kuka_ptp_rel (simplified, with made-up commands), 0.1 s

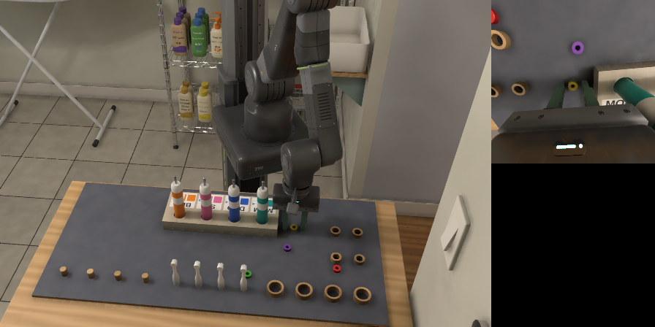R joints 2 40 108 0 32 23, 442 -77 22, 0 0 -100, -43 -90 0, 34. Torso joints 504. Base. Camera 1273 -495 1026, -72 25 -65, 33 94 0

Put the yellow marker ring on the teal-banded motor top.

GRIP(0.0)
